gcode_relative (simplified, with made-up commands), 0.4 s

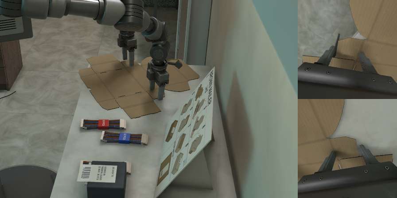R 611 -170 16, 0 9 -100, 1 -100 -9, 70. L 607 132 18, 0 -9 -100, 2 -100 9, 70. Base. Camera -102 -1604 1010, 36 76 -54, 91 -41 3

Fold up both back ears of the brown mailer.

T1 G91 G1 X-0.2 Y0.4 Z-1.0 A0.0 B0.0 C0.0 S70.0
T2 G91 G1 X-0.1 Y0.1 Z-1.2
